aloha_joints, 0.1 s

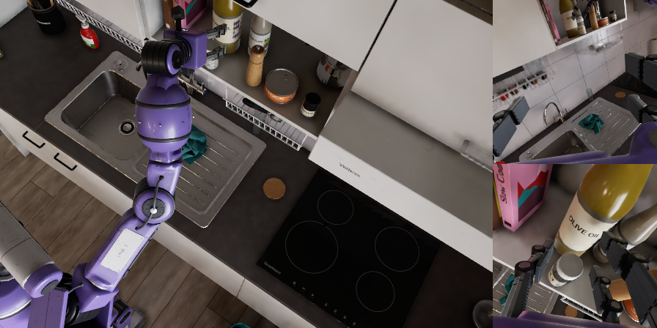R joints 129 41 -46 41 -118 86 4, 740 -109 771, 83 9 -55, 25 -94 22, 61. L joints 6 78 85 135 -66 71 20, 275 269 654, 84 -54 -7, -55 -83 -9, 128. Torso joints 538. Camera 117 -558 1650, 39 17 -91, 55 -83 8
[0.101, 1.362, 1.488, 2.359, -1.152, 1.233, 0.352, 1.00, 2.246, 0.716, -0.809, 0.720, -2.060, 1.496, 0.073, 0.47, 0.538]

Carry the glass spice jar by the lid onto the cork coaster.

[0.101, 1.362, 1.487, 2.359, -1.153, 1.233, 0.352, 1.00, 2.239, 0.720, -0.809, 0.733, -2.060, 1.497, 0.079, 0.47, 0.538]
